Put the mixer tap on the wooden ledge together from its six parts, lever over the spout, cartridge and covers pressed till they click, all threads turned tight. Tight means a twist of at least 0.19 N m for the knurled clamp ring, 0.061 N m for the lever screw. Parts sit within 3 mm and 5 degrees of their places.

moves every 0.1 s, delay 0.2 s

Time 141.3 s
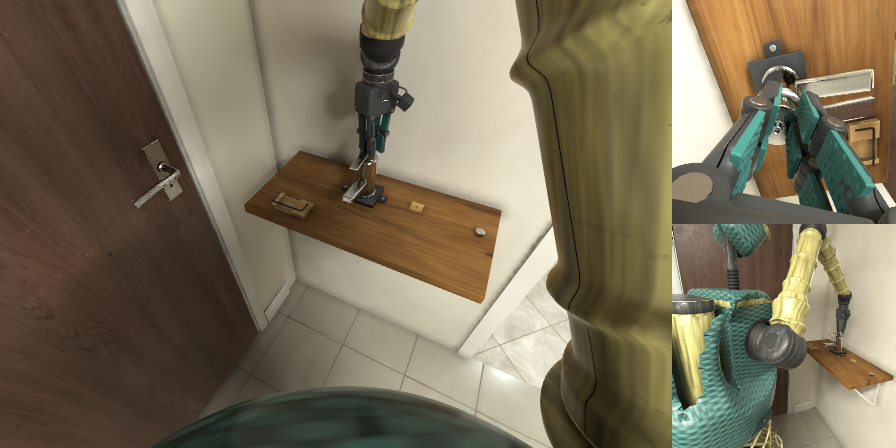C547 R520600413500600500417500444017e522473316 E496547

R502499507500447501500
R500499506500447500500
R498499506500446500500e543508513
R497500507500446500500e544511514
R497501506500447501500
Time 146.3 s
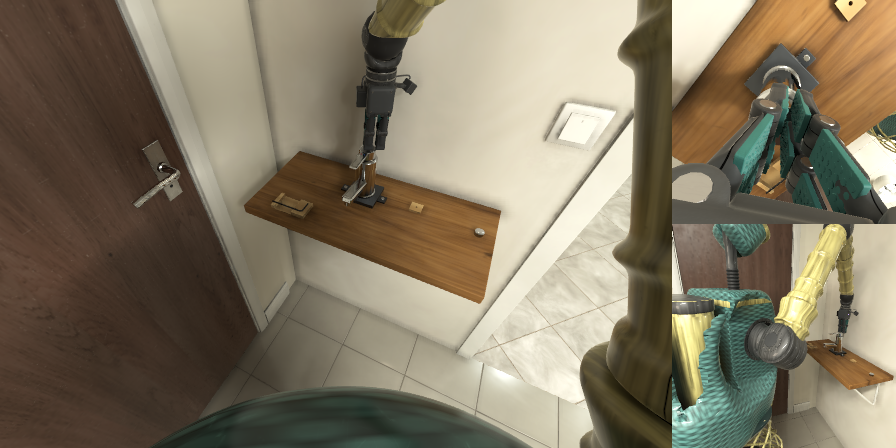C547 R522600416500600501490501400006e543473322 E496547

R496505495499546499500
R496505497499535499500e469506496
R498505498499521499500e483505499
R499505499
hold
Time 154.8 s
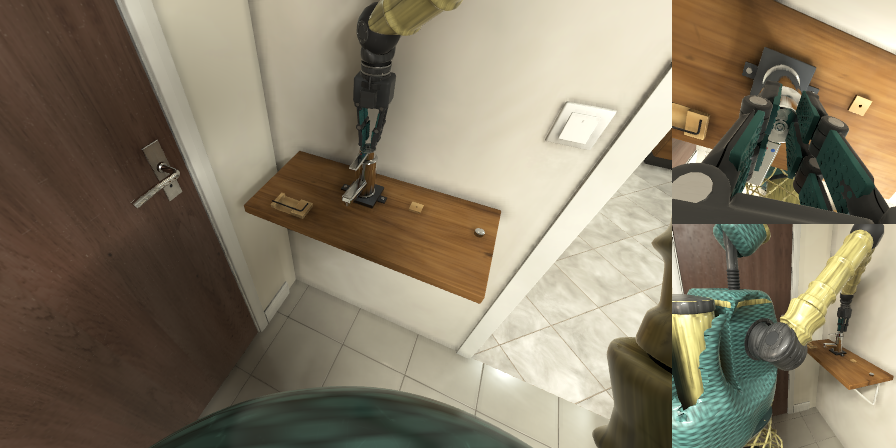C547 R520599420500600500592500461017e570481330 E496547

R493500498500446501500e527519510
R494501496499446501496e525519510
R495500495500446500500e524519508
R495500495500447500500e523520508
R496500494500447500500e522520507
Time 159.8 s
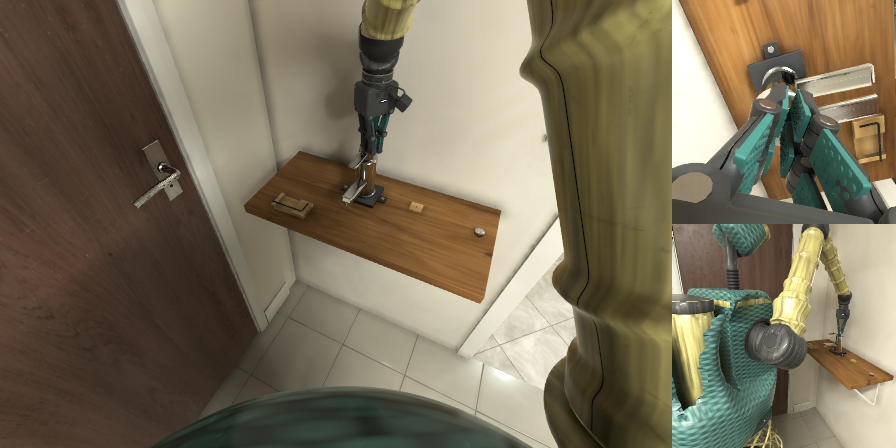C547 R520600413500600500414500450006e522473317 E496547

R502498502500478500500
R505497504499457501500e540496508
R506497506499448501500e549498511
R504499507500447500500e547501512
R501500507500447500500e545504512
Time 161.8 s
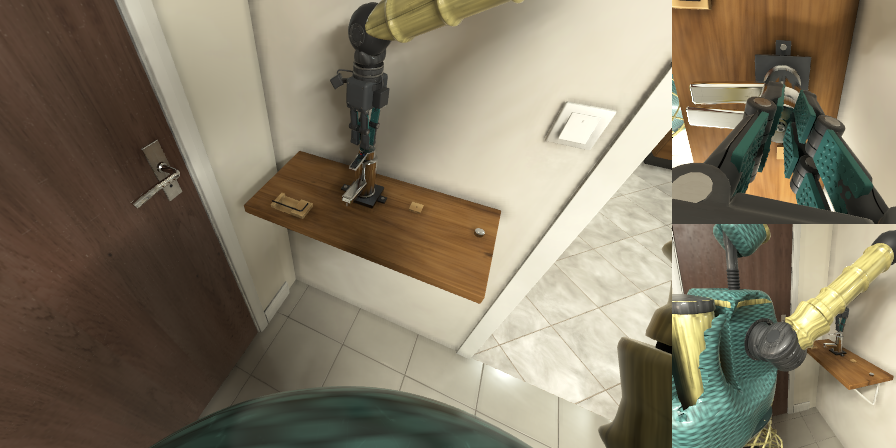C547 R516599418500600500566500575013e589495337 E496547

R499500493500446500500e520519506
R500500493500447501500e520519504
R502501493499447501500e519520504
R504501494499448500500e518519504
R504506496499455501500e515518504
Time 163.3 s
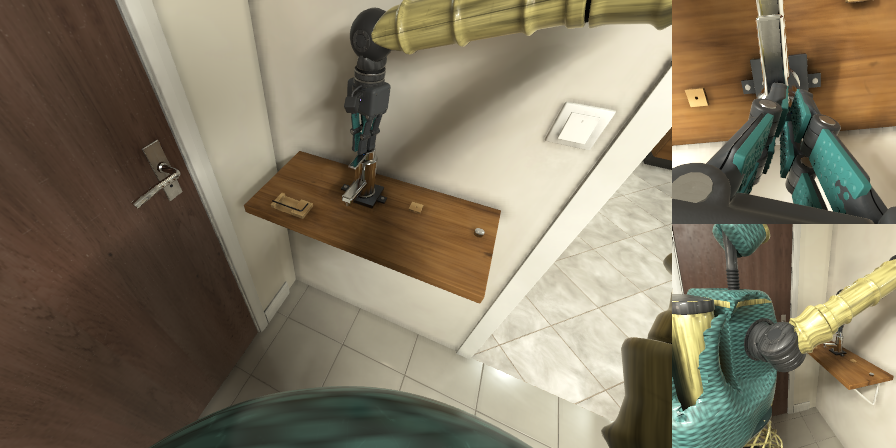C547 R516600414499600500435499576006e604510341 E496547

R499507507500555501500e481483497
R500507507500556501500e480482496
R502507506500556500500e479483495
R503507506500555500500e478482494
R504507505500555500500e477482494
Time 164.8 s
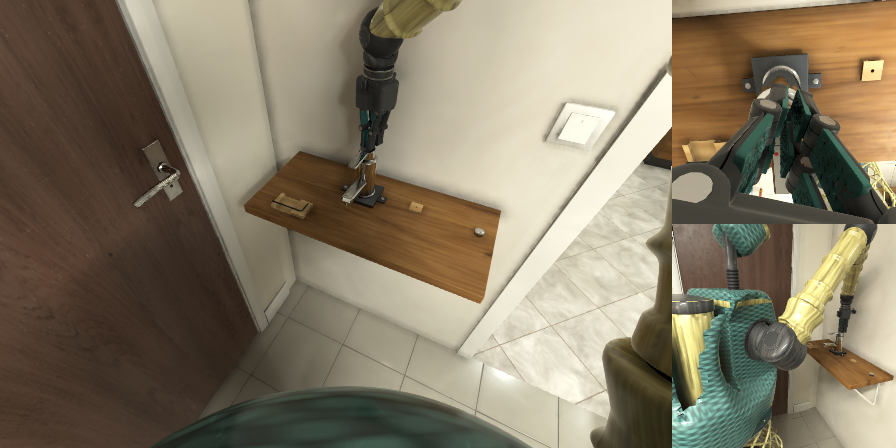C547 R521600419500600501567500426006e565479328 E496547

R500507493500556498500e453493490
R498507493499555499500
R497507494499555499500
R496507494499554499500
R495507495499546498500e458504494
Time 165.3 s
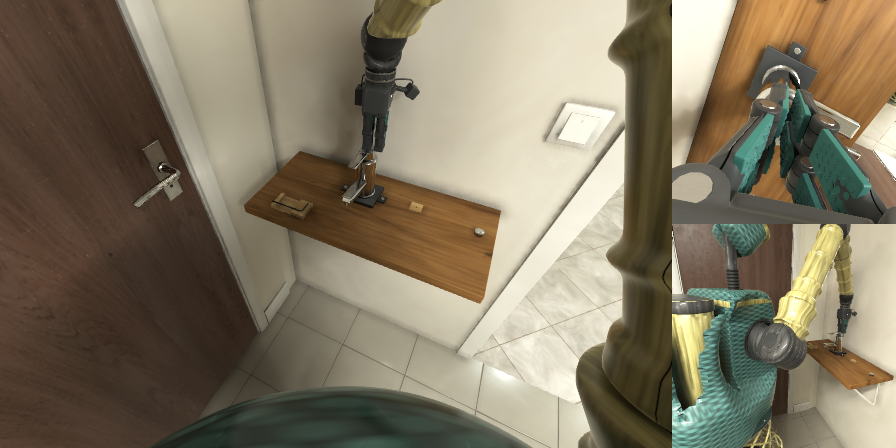C547 R522600415500600500461500408006e542473322 E496547

R496507497499536498500
R498508498499521500500
hold
hold
R500504500499501499512
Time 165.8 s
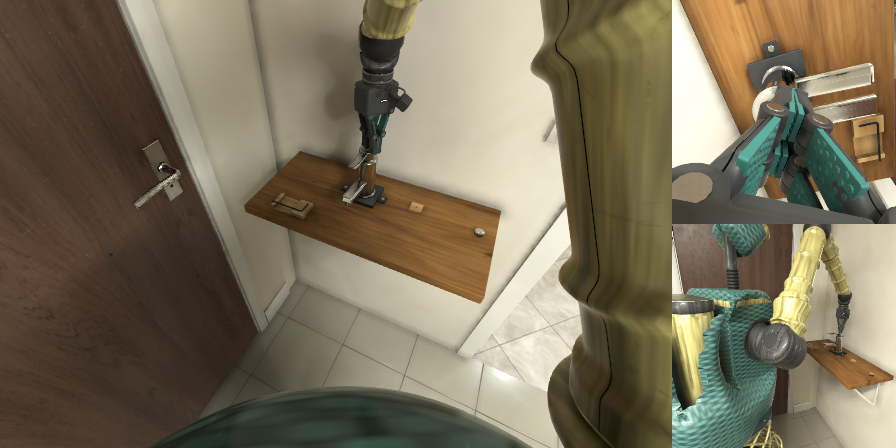C547 R520600413500600500414500450000e524473317 E496547

R500500499500501500500
R500497499
R501496501
R500496501
hold
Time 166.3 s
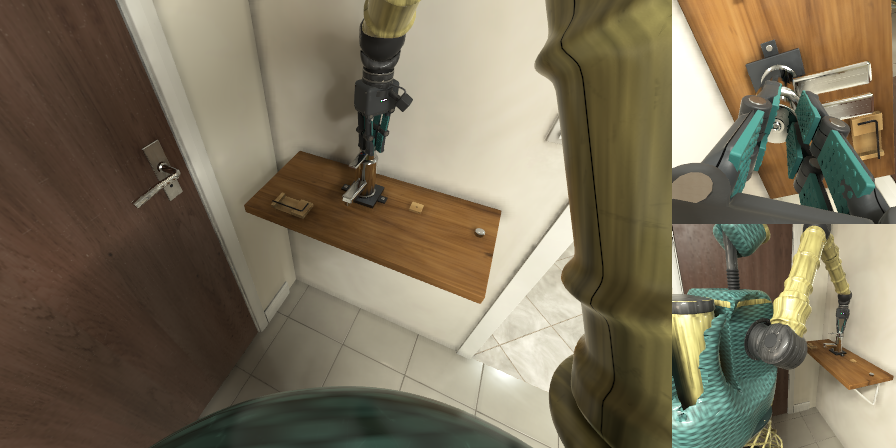C547 R520599413500600500413500450018e524472316 E496547

hold
hold
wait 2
R497494499500494500500
R493489498500486502506
R485490496500473504500
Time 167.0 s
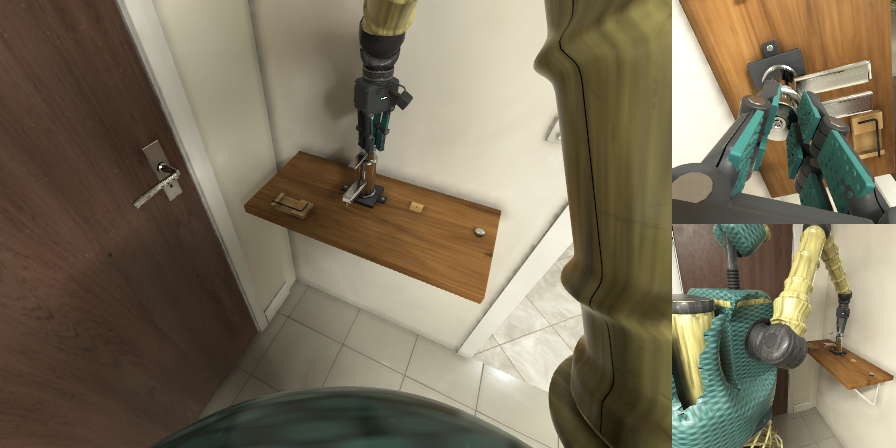C547 R520599413500600500413500450018e524472316 E496547

R477495493499460506500e539496506
R473498493498454507500e544502512
R474499493497454506500e539507516
R474500492495454506500
R474501492494454505500
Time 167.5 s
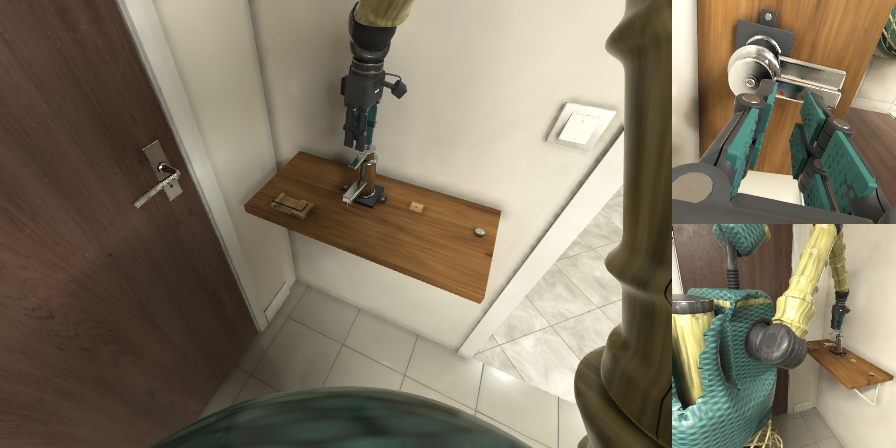C547 R510595410493600497456494410024e539470317 E496547

R474502492494453504500
R474502492493453503500e511522524
R474503492493454502500
R475505492493454501500
R474506492493453500500
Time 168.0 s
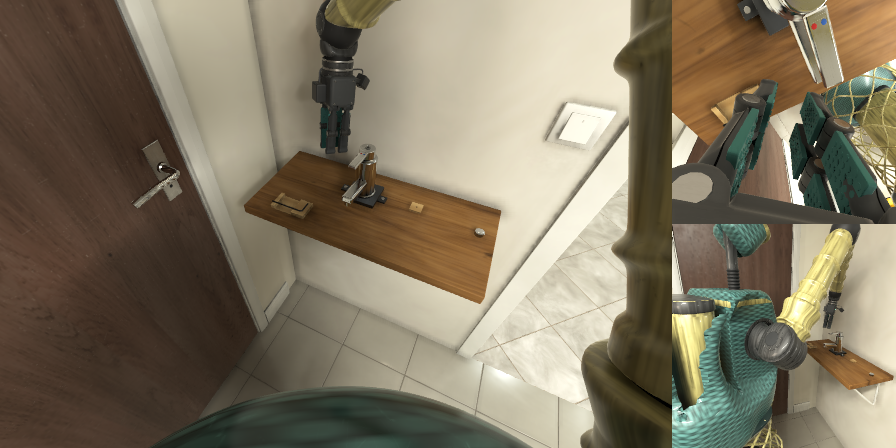C547 R496595406496598480543484411024e550479329 E496547

R474507492493453498500e481520518
R475509493494453497500e477519515
R475511493494454496500e472516510
R475514493496454495500e470513506
R474517493497454495500e470510503
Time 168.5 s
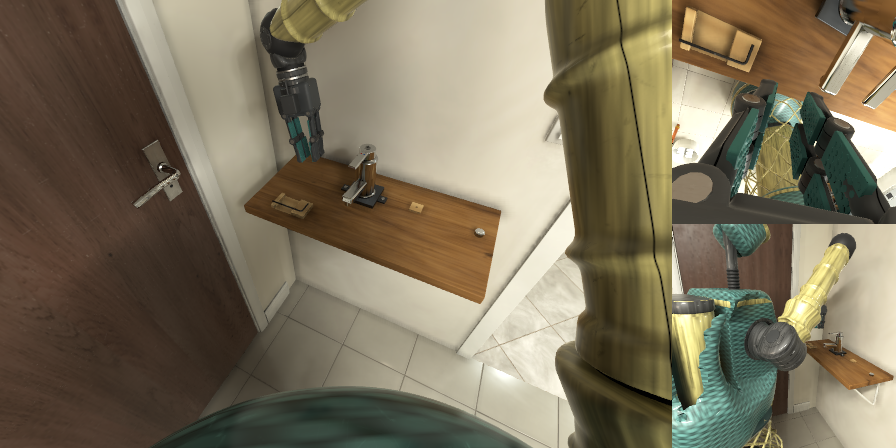C547 R482598402521594474595474482024e542490338 E496547

R475522493498454494500e470509501
R476529494499455494500e471509500
R479537494500461495500e474511501
R482543495500468496500e476513503
R489541497501478497500e481515505
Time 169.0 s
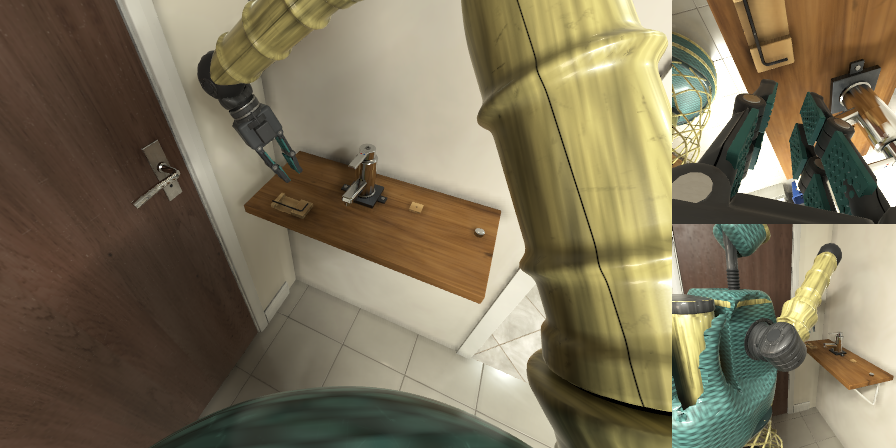C547 R469610399545589499570466563024e526496340 E496547

R495534498501489499500
R498525498
R500514500501499501500
R500506500
R500502499500500500500
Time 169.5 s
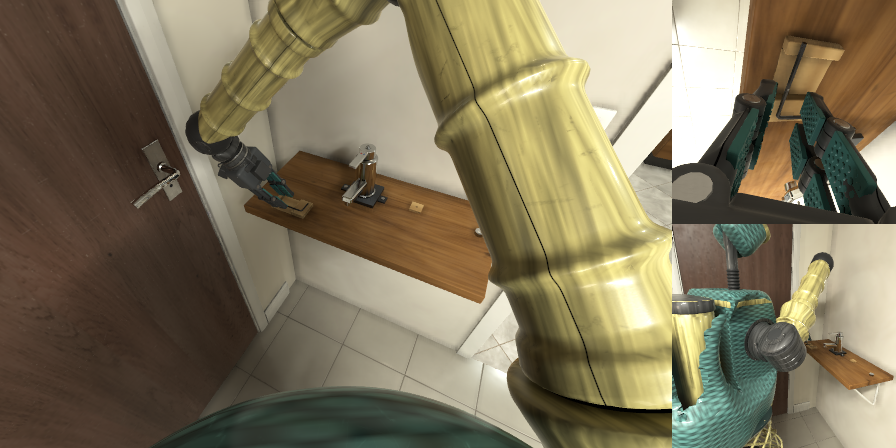C547 R463629398547587515542463583024e516503343 E496547

hold
hold
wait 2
R501500500
hold
hold
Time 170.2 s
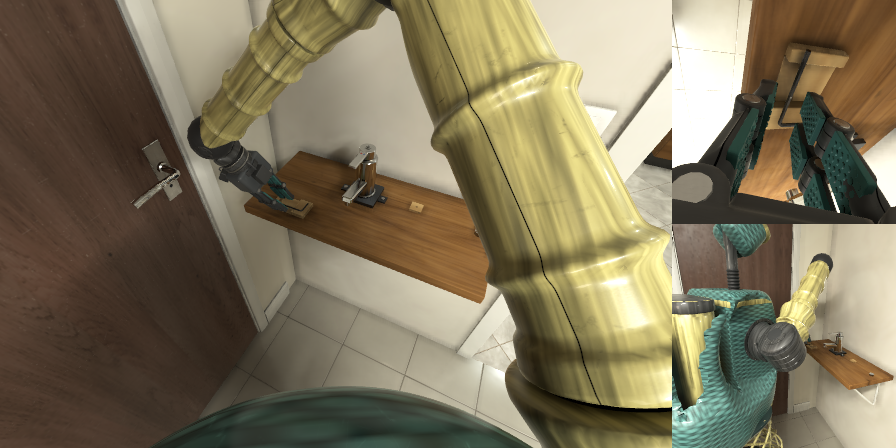C547 R463631398546587516542463583024e516504343 E496547

R500500499
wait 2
R503502501500500500489
R507505501
R508508501
R506509502
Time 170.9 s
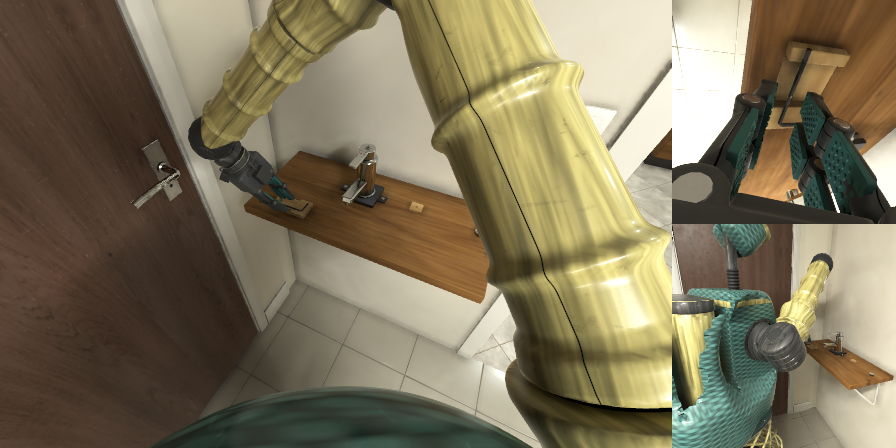C547 R463631398546587516542463583024e516504343 E496547

R504508502
R503506501
hold
R501500500
R500500500500500500487
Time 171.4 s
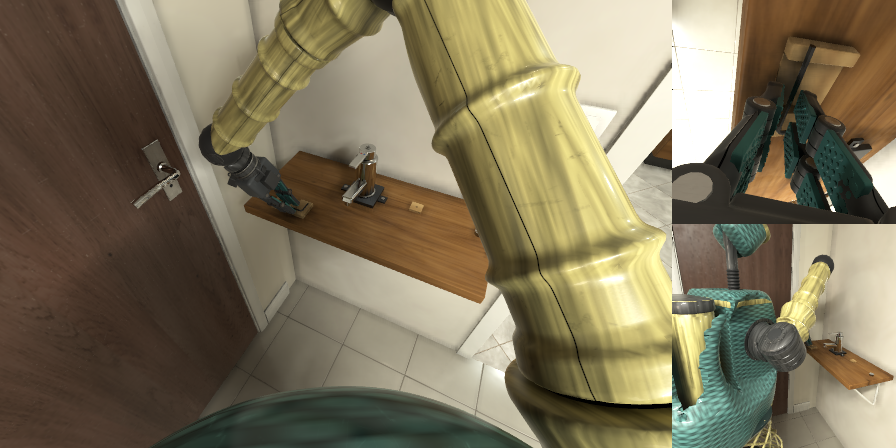C547 R467636398546587516542463583013e517506344 E496547

hold
hold
hold
hold
hold
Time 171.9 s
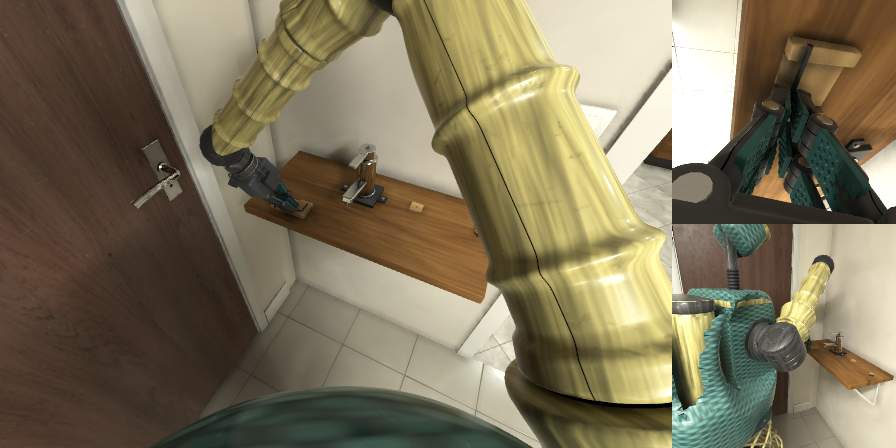C547 R467636398546587516542463583003e517506345 E496547

R501491500e506496500
R501481500e509491497
R503467501499498498500e509484492
R505456501497495495500e509479488
R510450502494489491500e508478487
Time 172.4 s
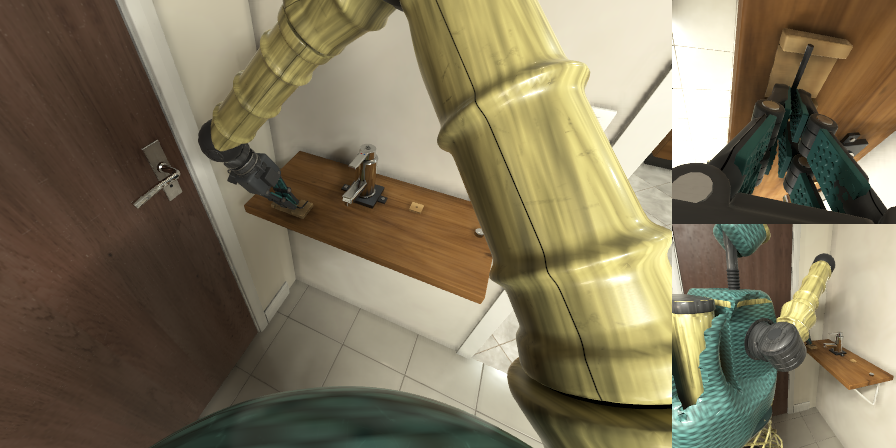C547 R467632398546587516542463583003e519504344 E496547

R515451502491484486500e505481487
R522454503488478480500e501484487
R527459504486472475500e498486487
R529468504485469473500e496487488
R530475504484468472500e496488488
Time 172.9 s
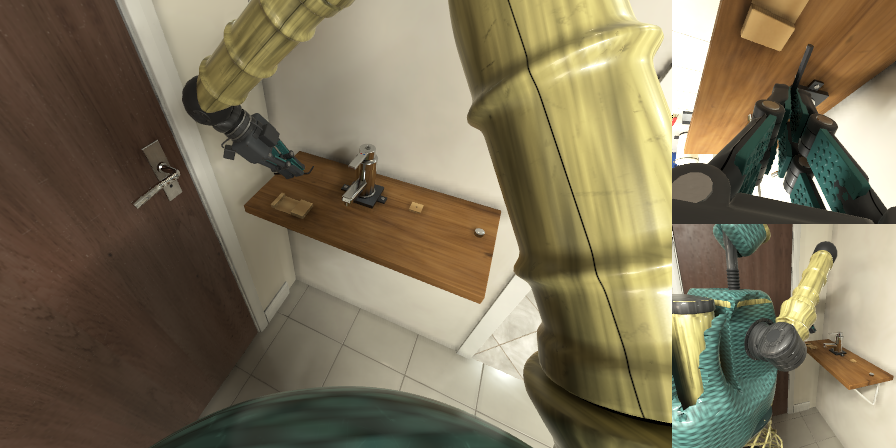C547 R474606400559578519511469594003e523492337 E496547

R531480505484468471500e497488488
R530484505484468471500e500487487
R530488505483467471500e502485486
R530491505483467471500e506483485
R530493505484467472500e510482485
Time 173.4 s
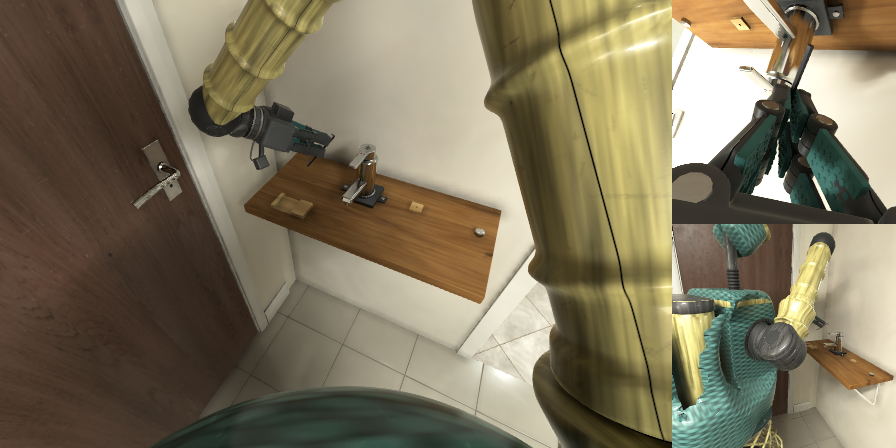C547 R489593402575553538453504588003e523485330 E496547

R530496504483467472500e514482484
R529497504483467472500e517481483
R529498504483467472500e521481482
R529500504483467472500e524481482
R529502504483467472500e528481481
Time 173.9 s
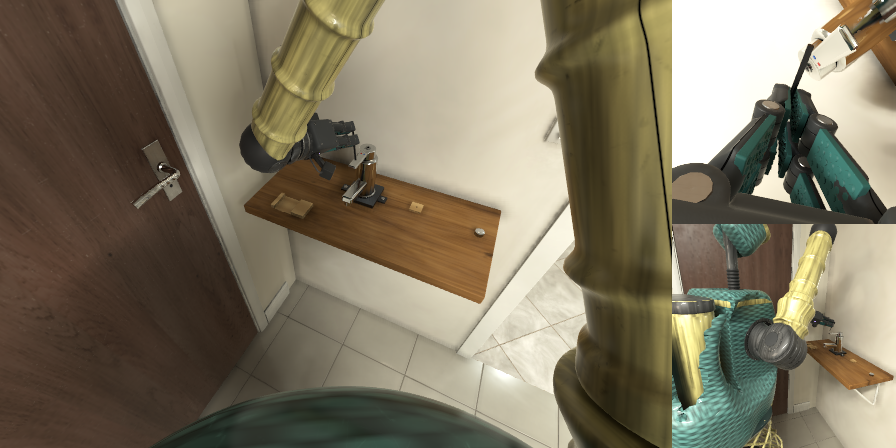C547 R507589405561530573431565531003e529475321 E496547

R528503503484469474500e530483482
R525505502485473477500e529486485
R516508501490483485500
R506509500496493494500
R500506501
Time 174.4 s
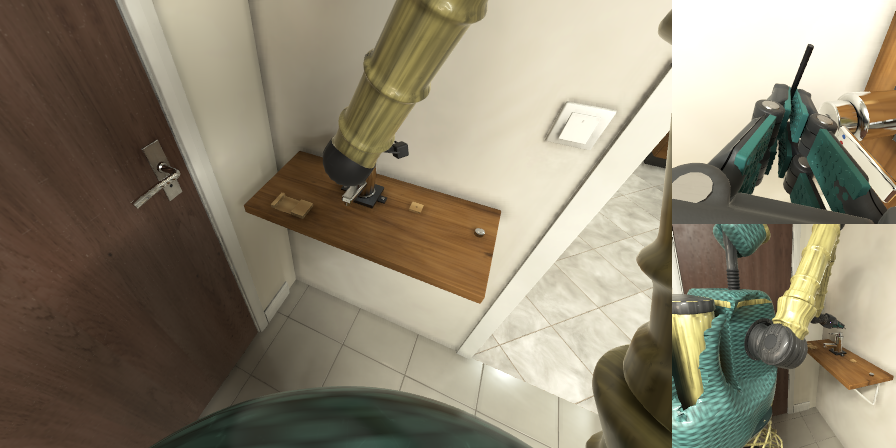C547 R521590407530532590467592478003e543466312 E496547

R499502500499500500500
hold
hold
R500500501496500503500
R500499502492499506500
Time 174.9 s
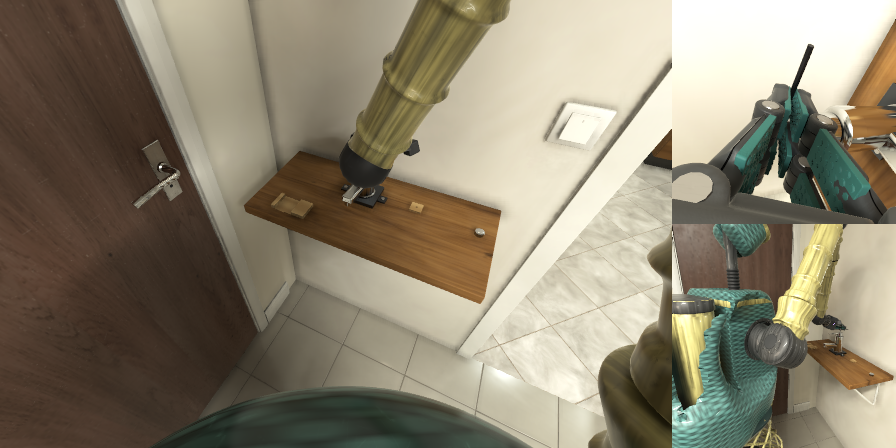C547 R524592407523536591478593469003e545466312 E496547

R501498501492499506500
R501498501494500505500
hold
hold
R500500500499500500500
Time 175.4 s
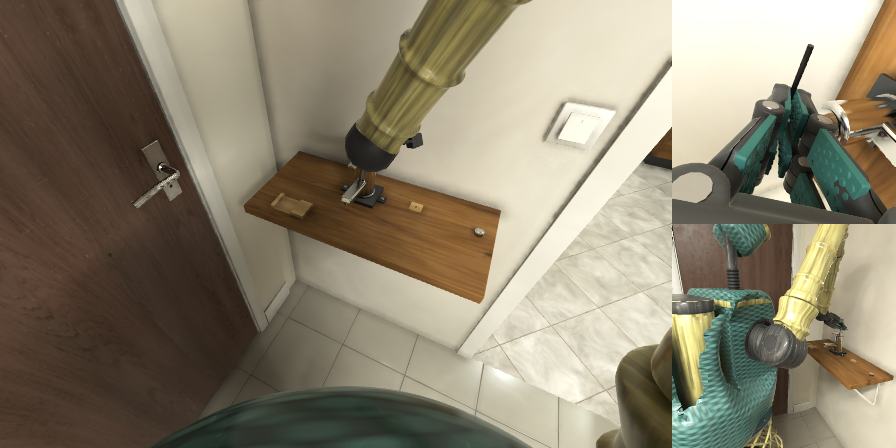C547 R524592408519546587472587460003e552464309 E496547

hold
hold
R499501499
R499502499
R499503500
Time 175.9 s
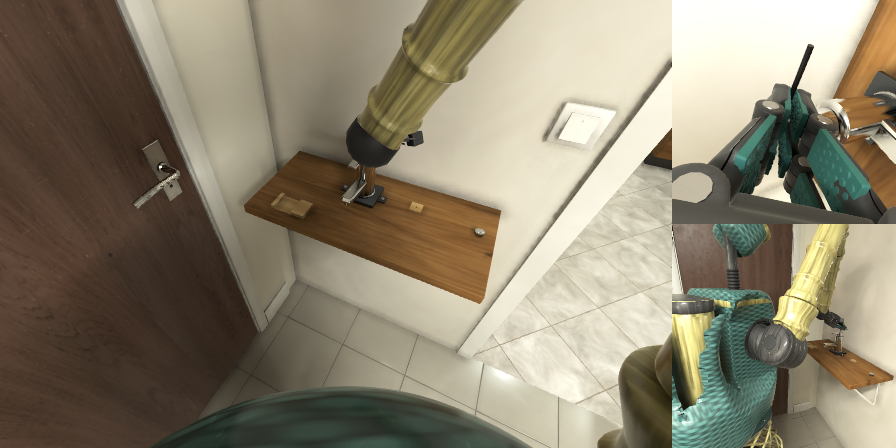C547 R524592408519548586471586458003e552463309 E496547

hold
R500501500
hold
hold
R500501500
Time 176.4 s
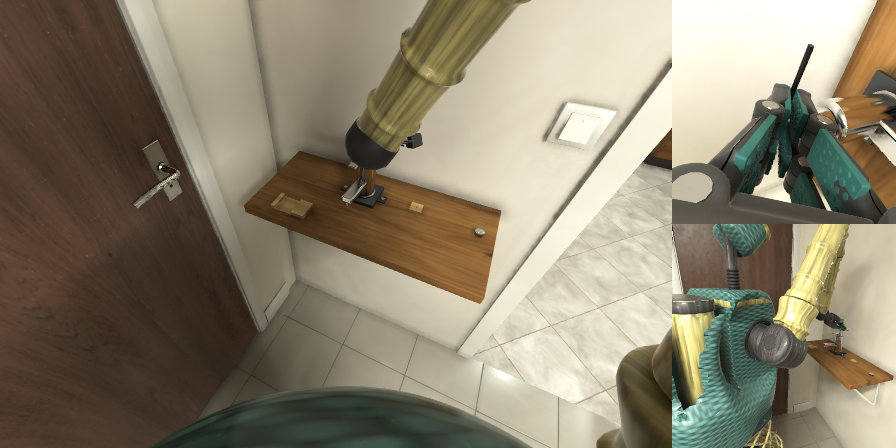C547 R524593408519548586471586458003e552464310 E496547

hold
R500502500
hold
hold
R499502501
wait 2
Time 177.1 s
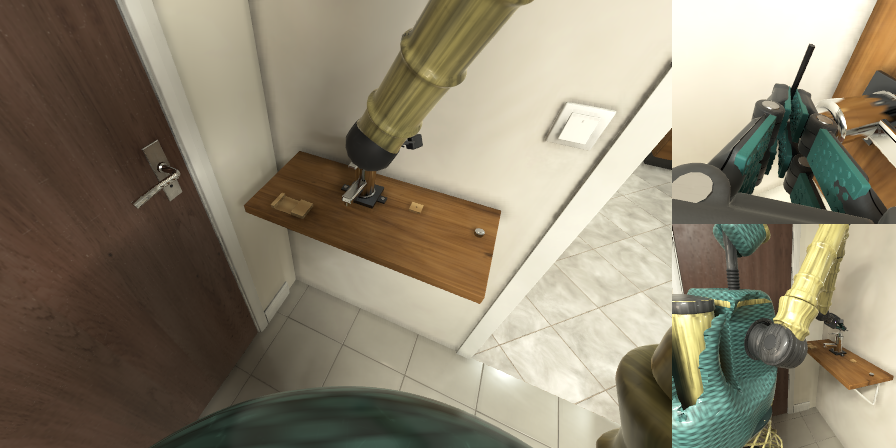C547 R524593408519548586471586459003e552464310 E496547

R500500500
R500498500
hold
hold
hold
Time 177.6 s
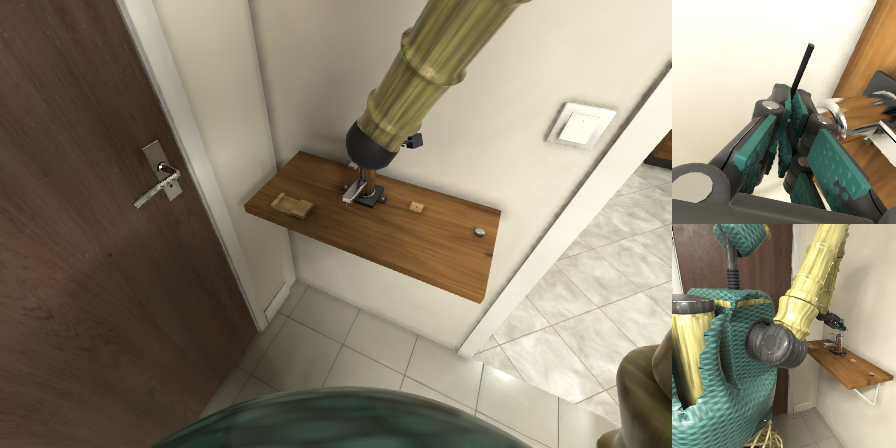C547 R524593408519548586471586458003e552464309 E496547

R500500501
Re504502502
hold
R500501500
R500502500
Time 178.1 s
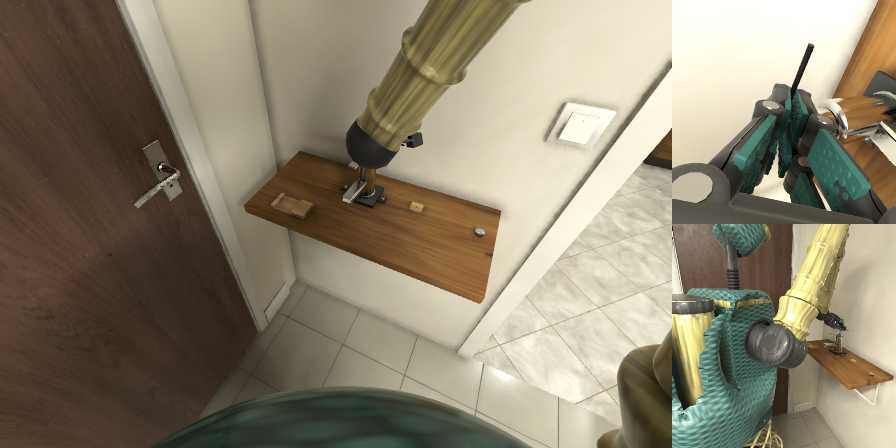C547 R524593408519548586471586458003e553464310 E496547

hold
hold
R499501500
R499500499
hold
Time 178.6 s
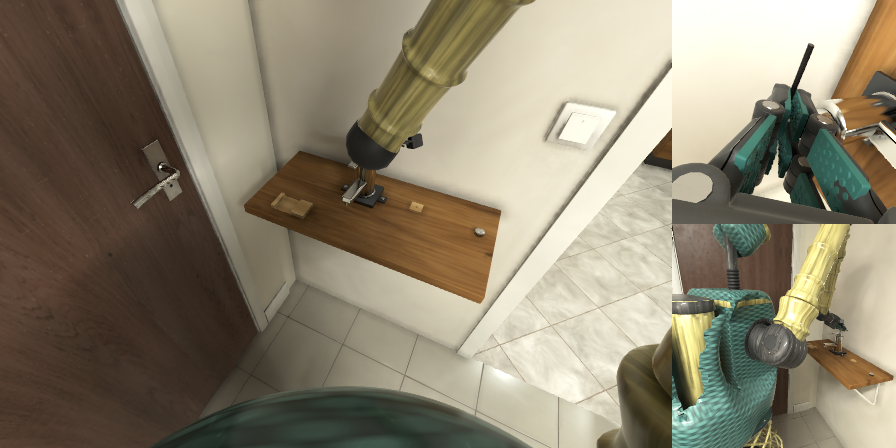C547 R524594408519548586471586458003e553464310 E496547

R500500499
hold
R500501500
hold
hold
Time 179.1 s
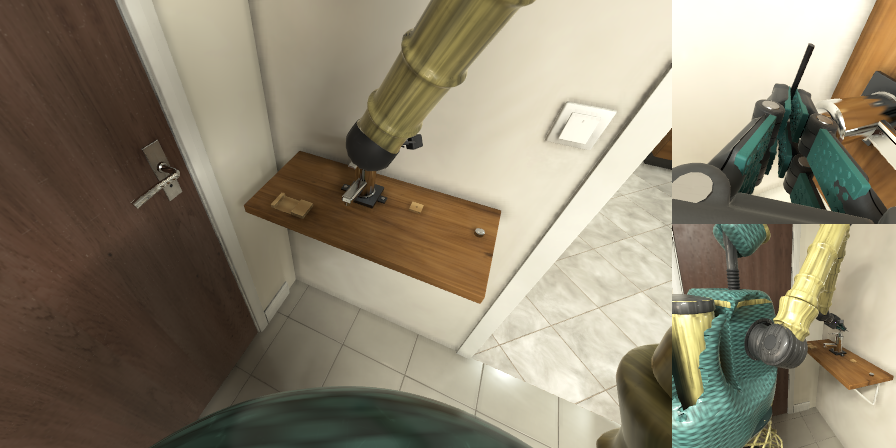C547 R524594408519548586471586458003e553464310 E496547

R497500499500506500500
R496500498500512500500
R494500498500515499500
R494500498500515499500e465503500
R495500498500515500500e472505502
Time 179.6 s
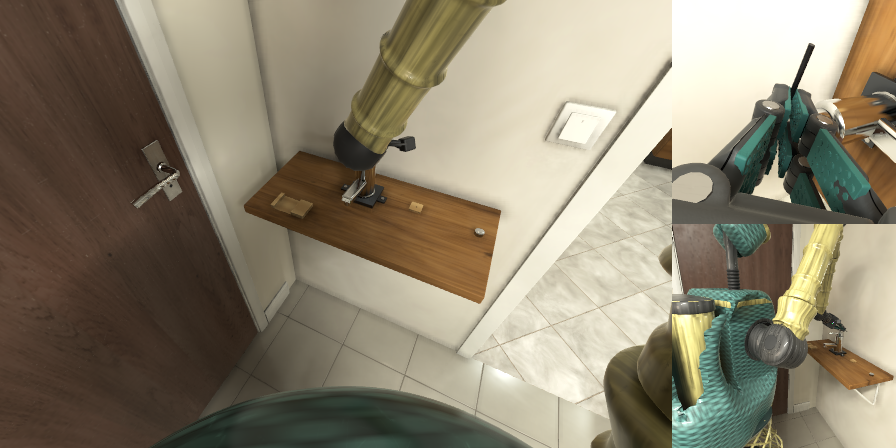C547 R523594408526548584467586461003e546464310 E496547

R495500499500515501500e475506502
R494500499500515501500e477507503
R494500499501514501500e481508505
R496500500501508501500
hold
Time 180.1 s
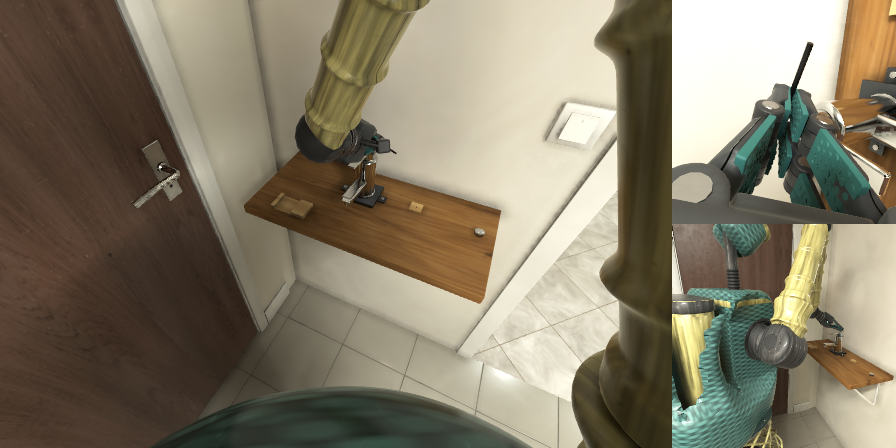C547 R521594407551548571457586473003e530467310 E496547

hold
R500500500500496501500
R501500501500491500500
R503500501500489500500
R503500501500489500500
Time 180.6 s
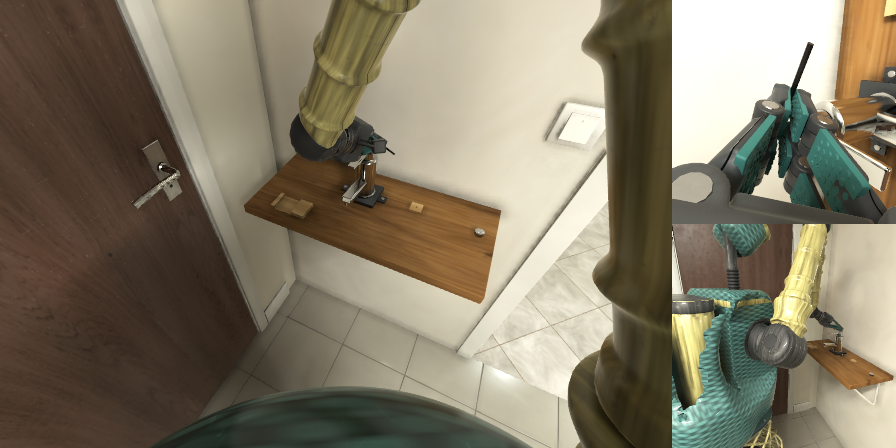C547 R521594407551548571457586473003e528468311 E496547

R501501501500493501500
R500500500
R499500500
hold
hold
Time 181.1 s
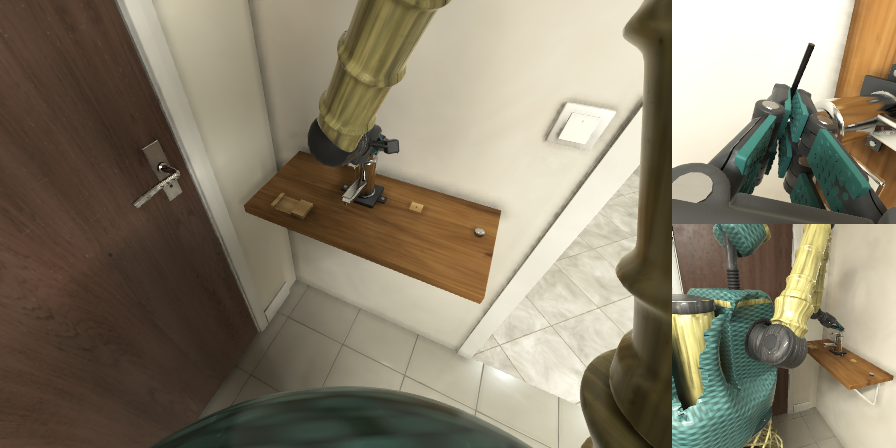C547 R522594407541548577460586468003e533466309 E496547

R500499500500500500500
R500498500
R500497500
R500497500
R500497500
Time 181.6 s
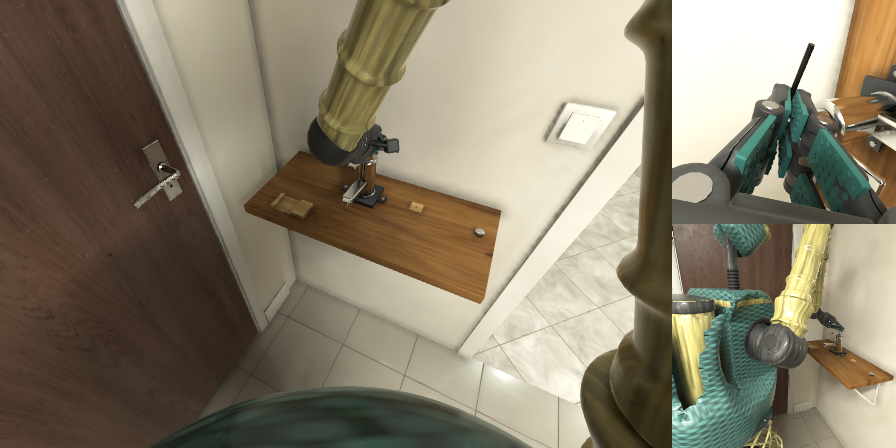C547 R522594407542548577460586468003e533465309 E496547

R500497500
R500497500
R500497500
hold
hold
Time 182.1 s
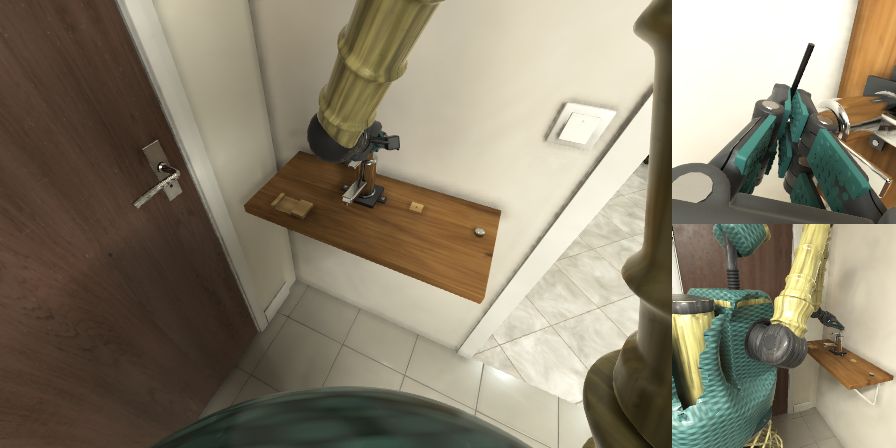C547 R522592407542548577460586468003e533465308 E496547

hold
R495494499503504503500e500500499
R490489498507511508500e496500498
R481491496513521516500e484505502
R472496495518529522500e474510508
R468499496520532524500e470514510
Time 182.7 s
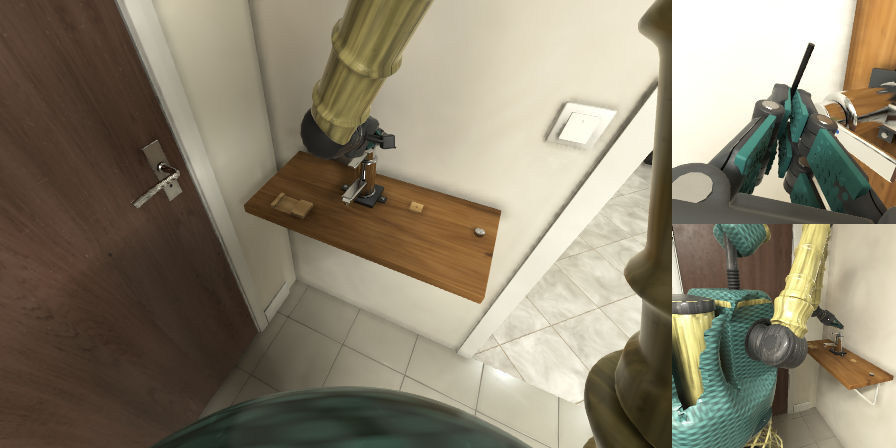C547 R520589407545547576453585476003e533464307 E496547

R468500496521533525500e472514510
R469502494521533526500e487517519
R469502494521533526500e498518524
R470505495520533526500e492517518
R469507495520533525500e484514511
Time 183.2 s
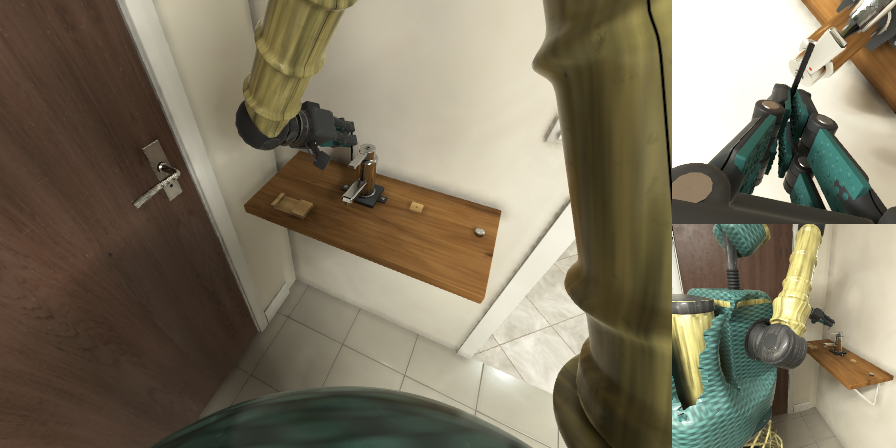C547 R503589404565547560425550542003e521471314 E496547

R467509494521533525500e483513509
R467513495521533526500e486512508
R469517496521532526500e501516518
R470522495520532525500e505517521
R471530495519531525500e496515514
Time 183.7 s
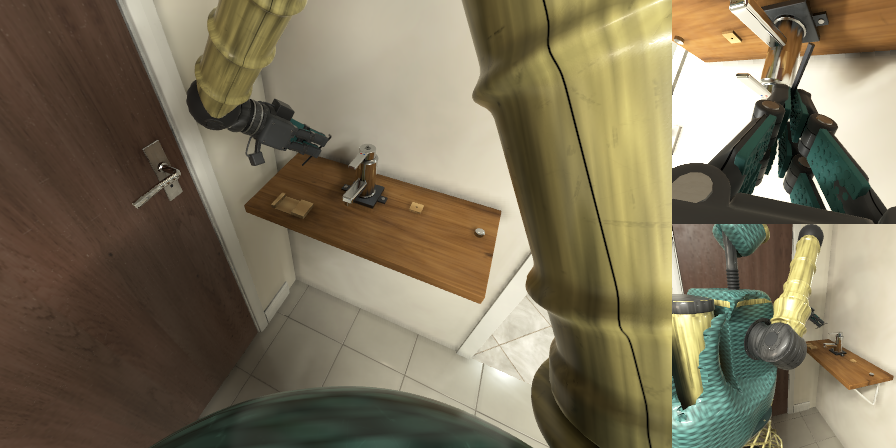C547 R487592401570559540453496588003e514479321 E496547

R471537495519529524500e491515511
R476544496515523519500e499522521
R483548498511517514500e500525523
R492543500506510509500e495521516
R496533498503504505500e500519516
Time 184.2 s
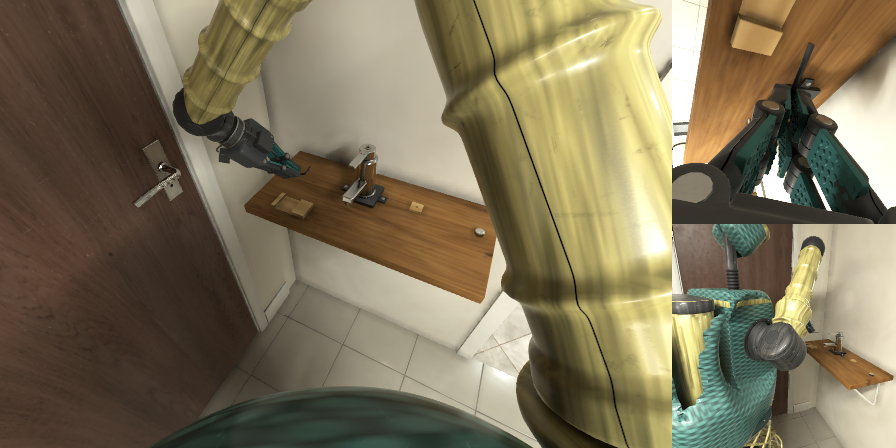C547 R470611398556578527524454585003e513490331 E496547

R498521498502501502500e507516516
R500515500e507513513
R501508501e504507507
hold
hold
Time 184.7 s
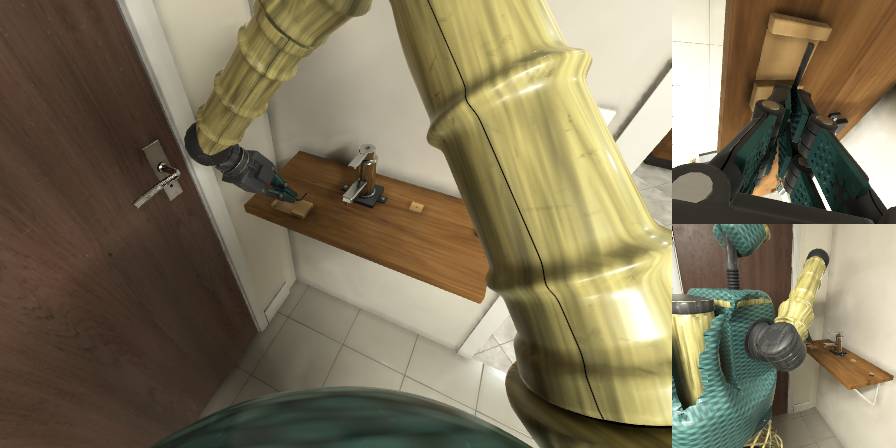C547 R467628398552581527537451579003e513500339 E496547

hold
R500506500498500500500
R500511500497501501500
R500513500497501501500
R500512500
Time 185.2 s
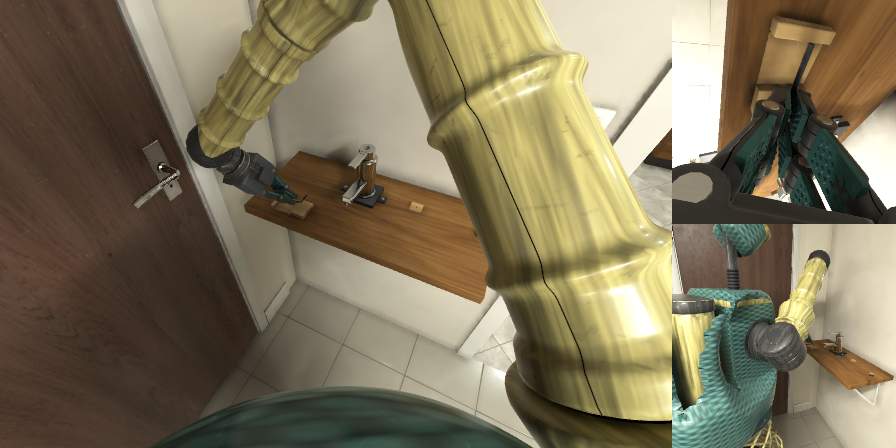C547 R467629398552582526536452580003e513501340 E496547

R500509500499500500500
R500507500
hold
hold
hold
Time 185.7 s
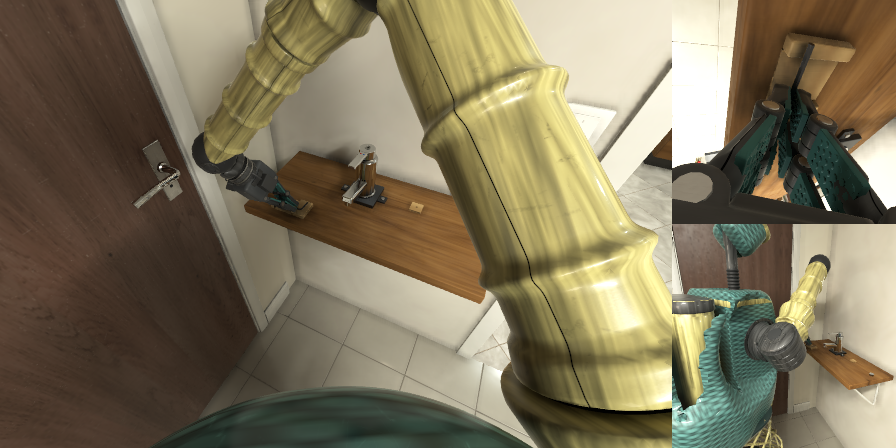C547 R467635398552583522538455581003e513505343 E496547

R500500499500500500510
R500500500500500500507
R500500500
hold
R497497499
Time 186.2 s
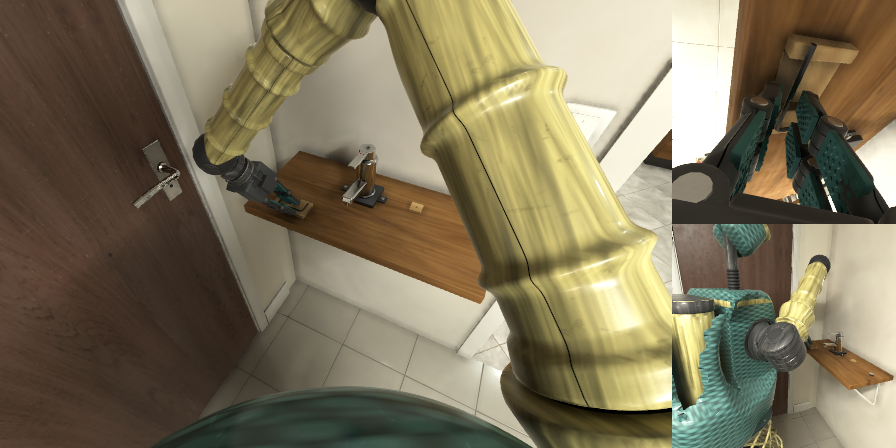C547 R467635398551583523538455581016e513505343 E496547

R494491497e501497498
R493488496e501496497
R493489497e500496497
R495492498
hold
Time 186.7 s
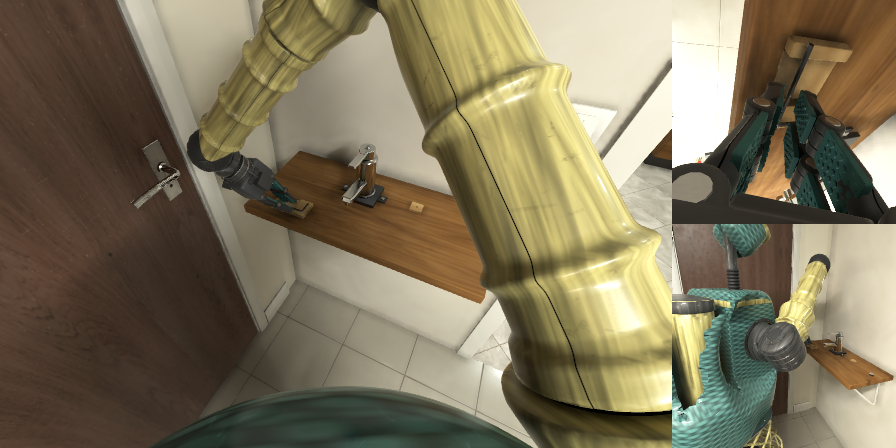C547 R465632397551583523538455581013e513504342 E496547

hold
hold
R500491500
R502481498500500501500
R512472489500500503500
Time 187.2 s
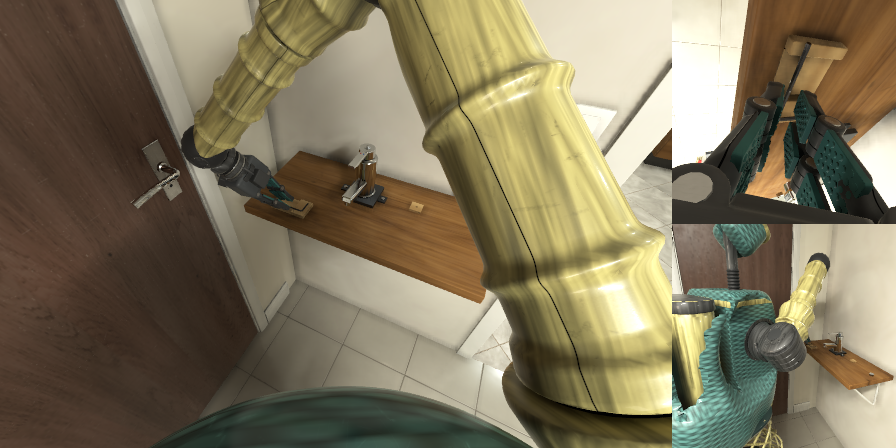C547 R464630397551583523538455581013e513503341 E496547

R524468480499500506529e539466487
R534471475499500508500e552465487
R541479473499501509500e558468486
R544487473498501510500e561473486
R547490474498500510500e565478485
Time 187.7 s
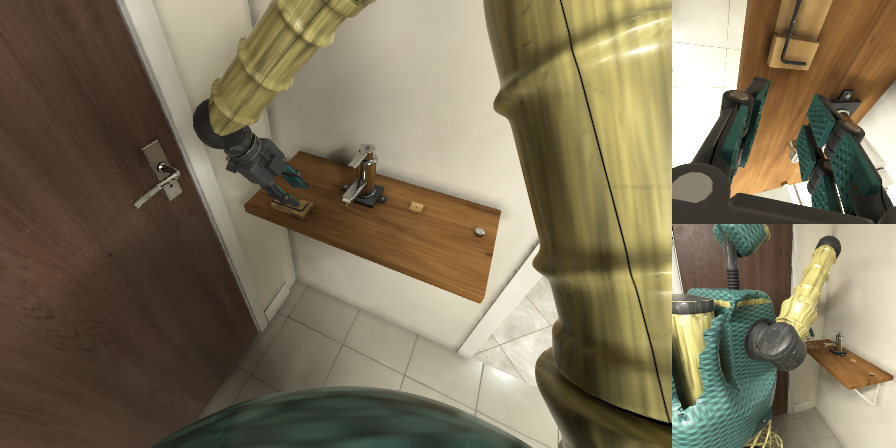C547 R475616388543587523541459581042e528489335 E496547

R550493477498500510500e568483485
R551496480498501510500e570488485
R552497484498501510500e572494484
R552498487498500510500e573499481
R554500490499500510500e575505479
